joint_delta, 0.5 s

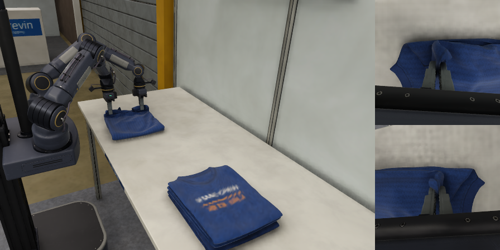R joints -44 69 8 73 -28 64 71, 394 172 50, -1 -14 -99, 8 99 -14, 6. L joints 11 55 24 74 -38 60 -160, 579 158 51, -1 -13 -99, -7 -99 13, 6. Torso joints 502. Base. Camera 31 -1378 733, 44 78 -44, 88 -48 3

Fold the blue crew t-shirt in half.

R499511498492500498501497 L506506499500499492495497
